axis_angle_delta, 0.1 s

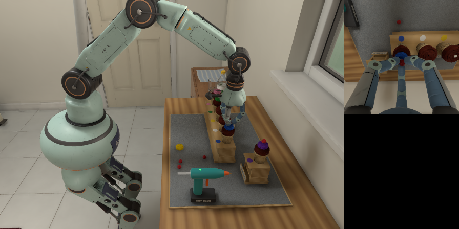R 542 -108 952, -1 1 -100, 54 84 0, 12, tips 0 -13 147, 13 7 146, -13 7 146. Base. Camera 305 -843 1487, 1 83 -56, 100 -3 -3

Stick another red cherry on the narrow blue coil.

position: 0.0 0.0 -0.4; rotation: -0.34 -0.90 0.26 0.1; gripper: 1.5; thumb: 0.0 -0.2 0.0; index: 0.2 0.1 0.0; middle: -0.2 0.0 0.0
base: 0.0 0.0 0.0
